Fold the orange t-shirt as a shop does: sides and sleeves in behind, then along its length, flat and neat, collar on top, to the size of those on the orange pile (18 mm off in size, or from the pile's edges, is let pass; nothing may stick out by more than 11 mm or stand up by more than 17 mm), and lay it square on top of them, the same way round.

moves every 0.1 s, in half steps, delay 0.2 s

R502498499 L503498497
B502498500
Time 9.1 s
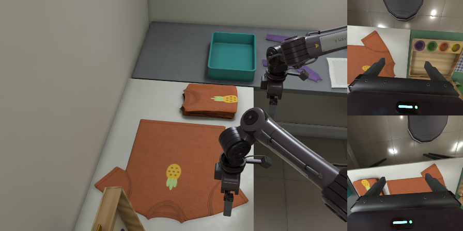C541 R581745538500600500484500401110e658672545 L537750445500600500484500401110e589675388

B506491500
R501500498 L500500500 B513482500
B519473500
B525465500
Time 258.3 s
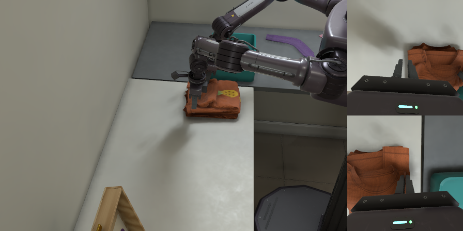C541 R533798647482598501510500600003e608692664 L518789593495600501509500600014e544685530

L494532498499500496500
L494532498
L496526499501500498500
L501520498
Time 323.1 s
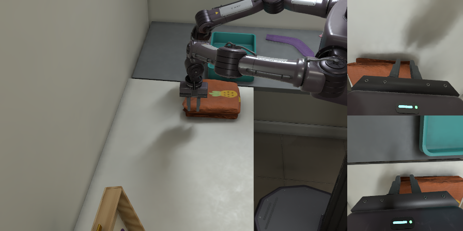C541 R523795656494600500599506491026e598699649 L517795594501600500400501509026e544692532

R506514493 L503514505
R505504489 L502506509
R504498486 L504498509
R504498485 L504498509
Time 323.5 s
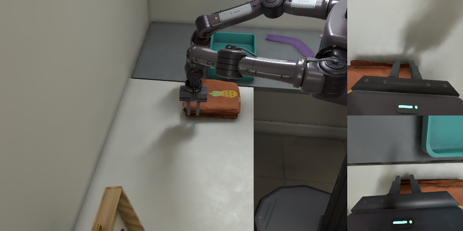C541 R523800655493600500599507491026e598702648 L517800594500600500400500509026e544695534

R504498486 L504498509
R504498486 L506498510
R506498487 L503498511
R506498487 L504498509
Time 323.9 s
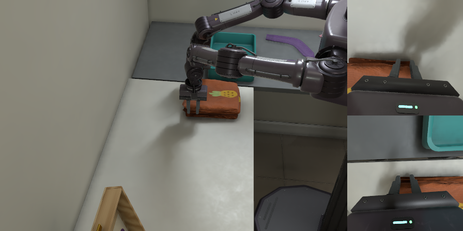C541 R522800653493600501599507491026e597702647 L517800596500600500400500509026e545695536

R504496493 L505498505
R505496497 L502498499
R505496505 L501498490
R506498514 L501498482
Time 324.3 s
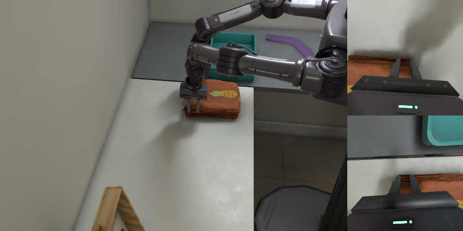C541 R522800651493600501599507491026e597702647 L517800599500600500400500509026e546696538

R507498519 L501496480
R507496519 L501496482
L501498488
L502498494
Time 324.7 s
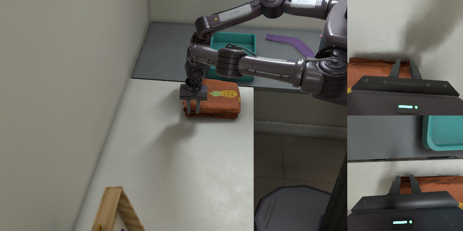C541 R522800654493600501599507491026e597702648 L517800596500600500400500509026e545695535

hold
hold
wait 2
R509498498
R511496499
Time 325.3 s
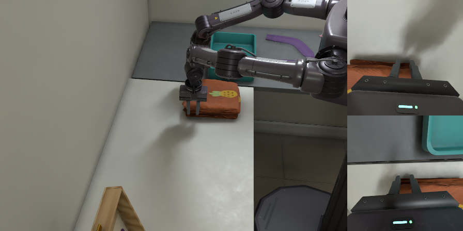C541 R523800655493600501599507491026e598702648 L517800595500600500400500509026e544695534

hold
hold
hold
R519500497 L526498495
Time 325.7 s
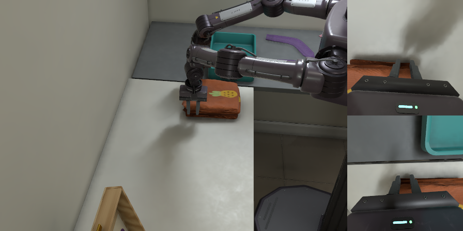C541 R523799655493600501599507491026e598701649 L517800595500600500400500509026e544695534

R534498497501500498500e510488523 L552498491
R542496497 L561498490
R540496496499500496503 L560498492500500500503
R538498496 L558500491500500500500e498498491
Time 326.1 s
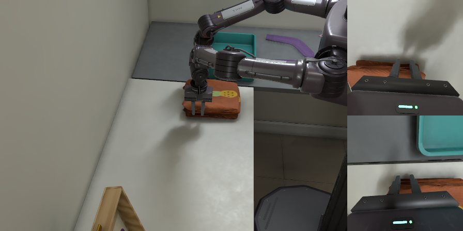C541 R527800655494600501599506491026e600699653 L524799594500600500400500509026e544694531

R534500497 L554500492e497498495
R524502496501500498500 L534500497
R510502494 L514502502
R500500492 L503500505
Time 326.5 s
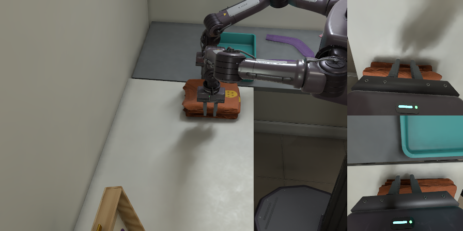C541 R535800654496600501599504491029e605697660 L535800592500600500400500509029e543693528

R501500490 L502500507
R501498488 L502498509
R503498488 L502498507
R503498488 L502498507
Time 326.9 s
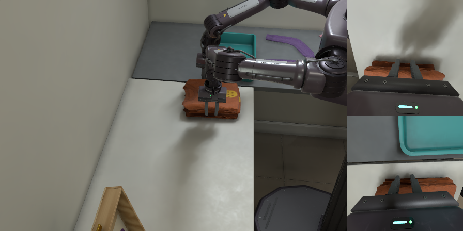C541 R535800653496600501600504491029e605697660 L536800594500600500400500509029e543694529

R501498488500500500497 L504498507
R501498490 L504500509500500500497
R503498490 L502500507
R502498492500500500496 L501498502
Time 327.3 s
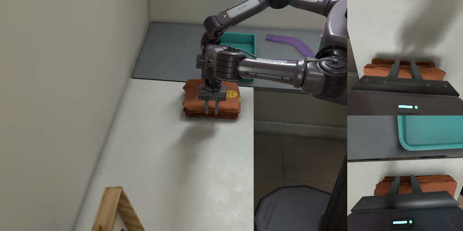C541 R535800651496600501600504491029e604697659 L536800596500600500400500509029e543694531

R502498499500500500503 L502498499500500500496
R503498505 L502498492
R505498512 L500496485500500500503
R505496514 L498496483
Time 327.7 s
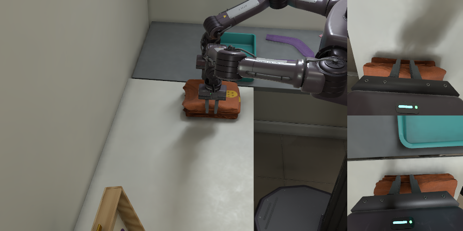C541 R534800650497600500600503491025e604697659 L536800597500600500400500509025e544695532

R505496514 L500496484
R504496509
L502498494
hold
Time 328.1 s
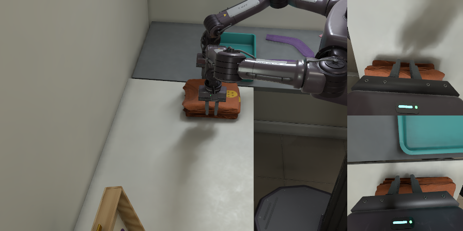C541 R535800653497600501600503491029e605697660 L536800594500600500400500509026e543694529

hold
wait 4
R501498498
hold
hold
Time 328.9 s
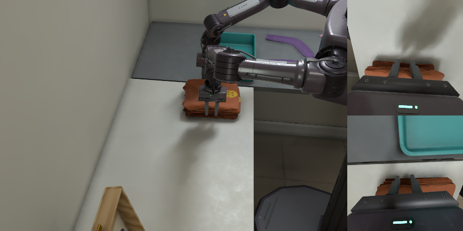C541 R535799653497600500600503491029e605697660 L536800593500600500400500509028e543694528

hold
R502484501 L501484498500500500503
R504468501500500500504 L499468496500500500504
R504460501 L499460496
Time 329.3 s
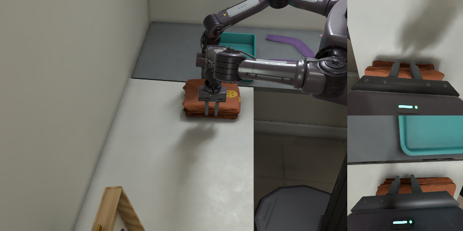C541 R535799653497600501600503491029e604697660 L536799593500600500400500509028e543694529

R504464501500498500507 L501464496500502500508
R502470499500486500500 L497470497499516502500e501476502
R502476499502470501511 L496478501499530502504e504474509
R503480497502464501500 L495480505499536502500
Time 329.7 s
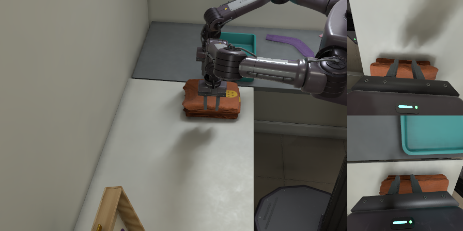C541 R535792654496600500600504493032e606693661 L535791593500600500401500512036e543690526

R504480495502464501503 L497480503500536500503
R502480494502464501500 L497478503500536500500
R502480494502462501504 L498478501499538502504
R502480492502462501500e493476488 L495480503498538501500
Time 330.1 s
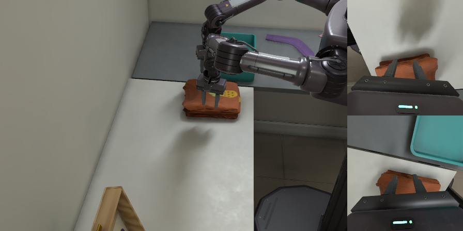C541 R535787653496600501598504520043e606689662 L534787594499600500407499538043e543685527

R502478494502464501504e493476488 L495480503498536501503
R501478496502464499500 L495480503499536502500
R504480495502464499500 L497480503499536502503
R502484494502466501500 L498486501500534500500
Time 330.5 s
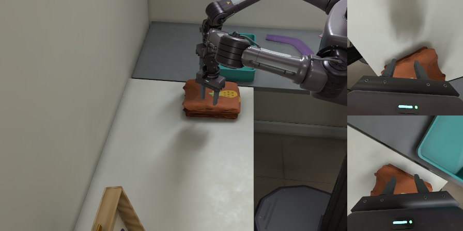C541 R534783652496600501588503547051e606684661 L532783595498600499422499562050e544680529

R504490495500468500505 L498488501500532500503
R502490494500468500500 L498490501499532502500
R502490494502468501503 L499492502499532502503
R504490495502468501500 L500490500499532502500
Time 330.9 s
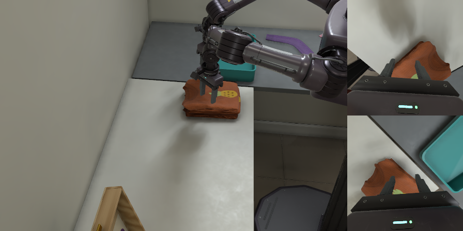C541 R534780651496600501573503568056e606680660 L531780595497600499441499581056e545677530

R504490495502468501503e497506497 L498490499499532502503e507484512
R502490494502470501500 L498490501499530502500
R502492494502470501503 L499490502500530500500
R502490494502468501500 L499492502500532500500
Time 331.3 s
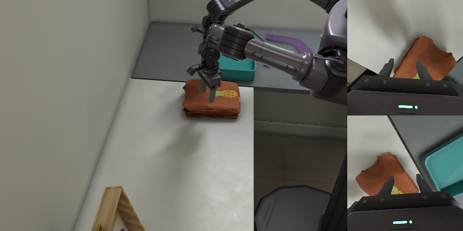C541 R534778650495600501554502584062e606679660 L531778596496600500462499593062e546674531

R504490495500468500503 L498492501499532502505
R502490494500468500500 L498490501499532502500
R501490496502468501500e495508496 L498490501498532501503
R504490495502468501500 L498490499498532501500
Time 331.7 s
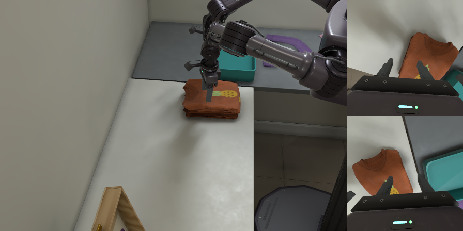C541 R534777649495600500532501595068e607677660 L530777597495600500486499599067e547671532

R503492497502472501500 L498490501499528502500
R501492496502482501500 L502494501500518500500
R503496497500494500503 L502498499
hold
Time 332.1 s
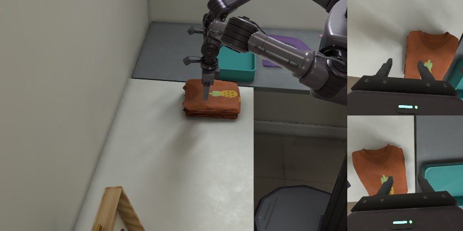C541 R534775649495600501512500599068e607676660 L529775597494600500507500600070e548668533

R502500499
hold
hold
hold
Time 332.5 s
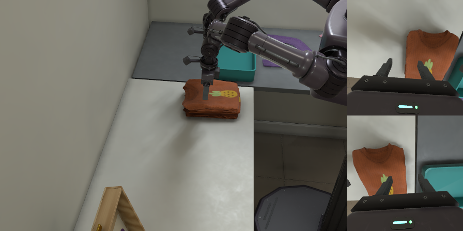C541 R534775649495600500509500600071e607676660 L529775597495600500510500600070e549668533

hold
L499518502500500500475
L496538507501500498460
L494546509501500498460e489552516
L492542508501500498460e489556511
L497538503501500498465
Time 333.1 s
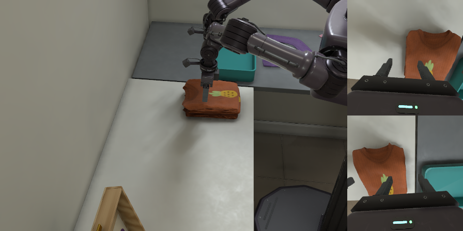C541 R534775649495600500509500600071e607676660 L529779598496600500510500600066e548671535

L502532501501500498476
L502530499
L502530501501500498500
L502522501
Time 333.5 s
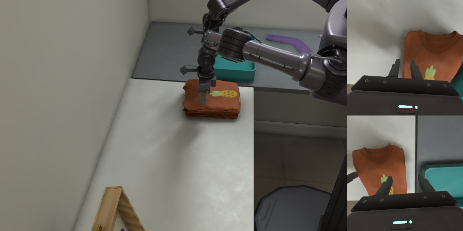C541 R534775649495600500509500600071e607676660 L527788600497600500510500600021e546680536

L502514501
L502508501
L502508501
L502510501
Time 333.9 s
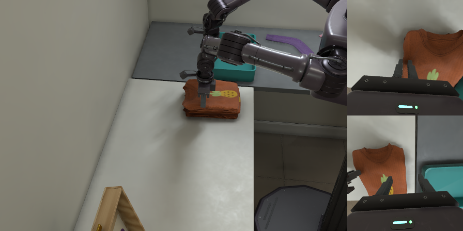C541 R534775649495600500510500600071e607676660 L527793600499600500510500600013e546684538

L503510503
L503510503e500524506
L502508501e498526501
L501506498
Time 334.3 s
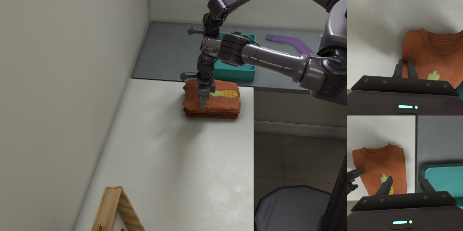C541 R534775649495600500509500600071e607676660 L527796601498600500510500600013e547685539

hold
hold
L502494499
L502486499
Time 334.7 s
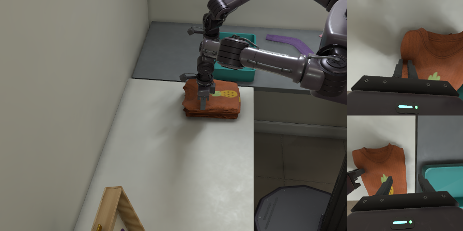C541 R534775649495600500509500600071e607675660 L527797601499600500509500600013e546688539

L502476499
L503472497
L501474496
L501482496
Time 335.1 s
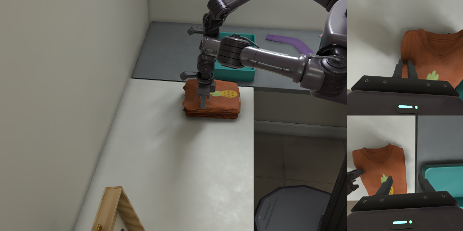C541 R534775649495600500509500600071e607675660 L527795601498600501510500600013e546687538

hold
hold
hold
L504484495499500502514
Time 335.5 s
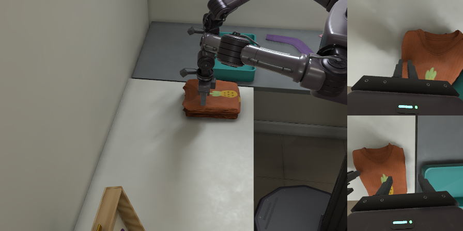C541 R534775649495600500510500600071e607675660 L527791601498600501510500600013e546685537

L506468491499500502529
L507460489501500502500
L505462489501500502540
L503462488499500502535
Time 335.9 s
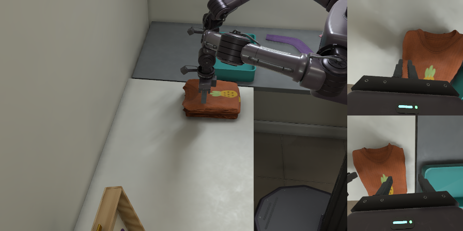C541 R534775649495600500509500600071e607675660 L528788600498600500510500600013e546682536

L505462491499500502534
L506462491
L507466489499500502500
L504478493
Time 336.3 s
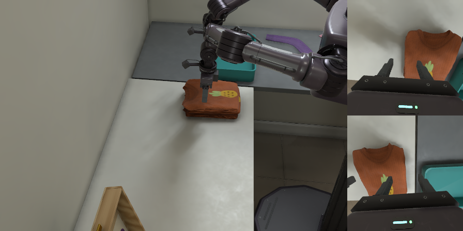C541 R534775649495600500510500600071e607675660 L529778598496600501510499600070e545677532

hold
hold
hold
R487520519501500504485
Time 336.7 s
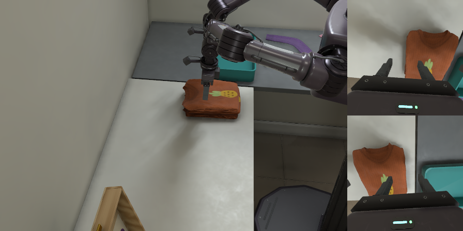C541 R534775649495600500510500600071e607675660 L529775597495600501510500600070e545675529

R473542538502500507470e487550494
R467550545502500509500e485562494
R468548543500500508500e486564496
R476542529500500506500
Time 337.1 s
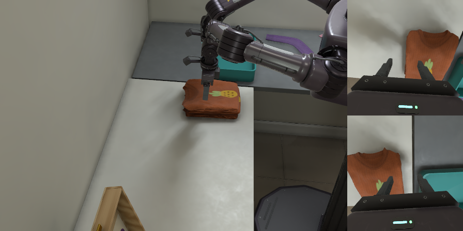C541 R530781654492600501509500600059e606680659 L529775597495600501510500600070e545675529

R487542511501500504500
R489538501501500504500
R492536500
R494530498501500502500
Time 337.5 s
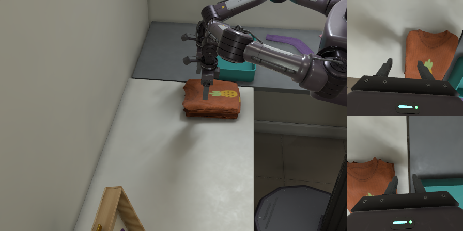C541 R524791660487599501509500600041e603690658 L529775597495600501510500600070e546675529

R499524498
R502520499 L502498499
R505516497
R504508495
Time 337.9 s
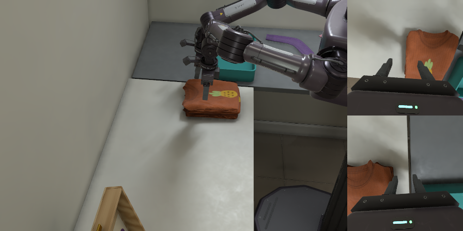C541 R523798660486599501509500600041e602696656 L529775597495600501510500600070e546675529

R503502490
R503498488
R504498486
R501498488
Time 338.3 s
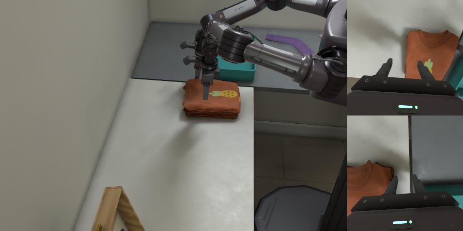C541 R523800658486599502509500600041e601697655 L529775597495600501510500600070e546675529

R502498486
R504498486
R503498488
R502498492
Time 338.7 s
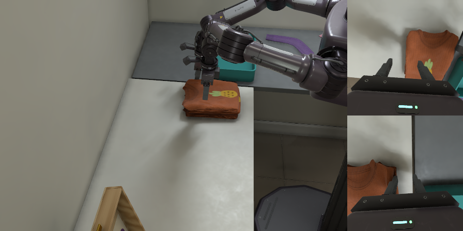C541 R523800656486599502509500600041e601697655 L529775597495600501510500600070e546675529

R503498497
R505498505
R506498514
R507496519
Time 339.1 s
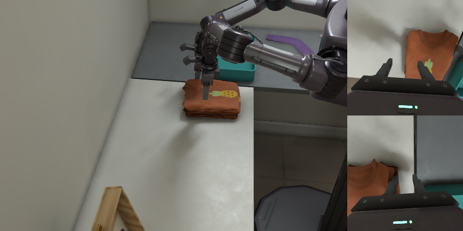C541 R523800655486599502509500600041e601697654 L529775597495600501510500600070e546675529

R512496518
R526498509499500496500
R542500499498500491500
R547498494498500491500
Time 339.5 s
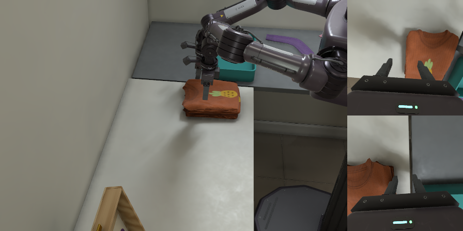C541 R524800659487599501509500600041e602697656 L529775597495600501510500600070e546675529

R543498493500500492500
R527498491
R511500491
R503500488
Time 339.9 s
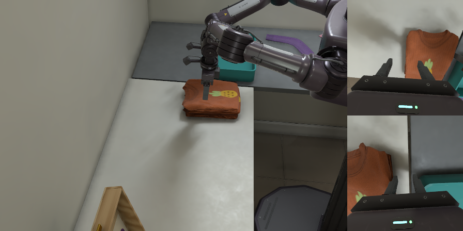C541 R533800658493600501509500600041e605695660 L529775597495600501510500600070e546675529

R503500488
R503498488
R503498488
R503498488
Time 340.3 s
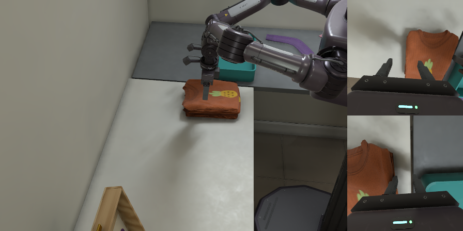C541 R534800656493600501509500600041e605694660 L529775597495600501510500600070e546675529

R503498490
hold
hold
R505498505
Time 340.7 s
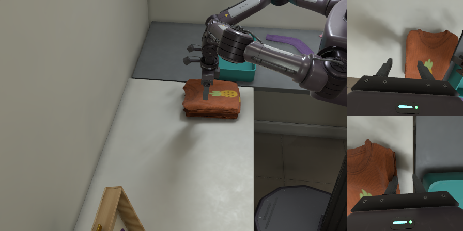C541 R534800654493600501509500600041e605694660 L529775597495600501510500600070e546675529

R505498512
R506496516
R504496516
hold
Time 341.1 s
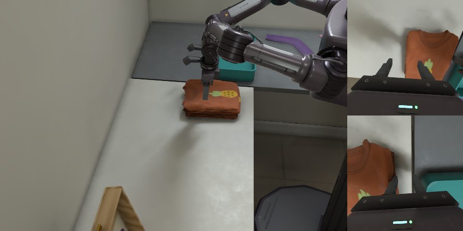C541 R534800656493600501509500600041e605694661 L529775597495600501510500600070e546675529

R503498503
hold
R502498499
R503492497
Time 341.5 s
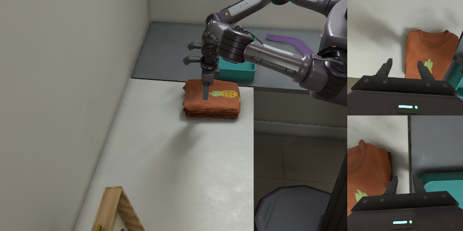C541 R534800658493600501509500600041e606694661 L529775597495600501510500600070e546675529

R503466497
R503438497500500500510
R504432486
R504442476501500498520
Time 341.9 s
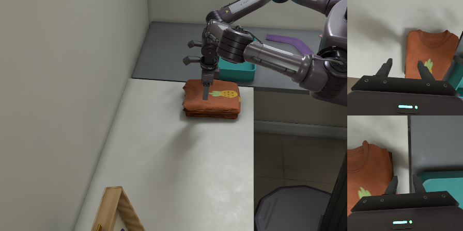C541 R534795658493600501509500600041e606692662 L529775597495600501510500600070e546675529

R502450471
R500452469499500498516
R502450469
R503452474
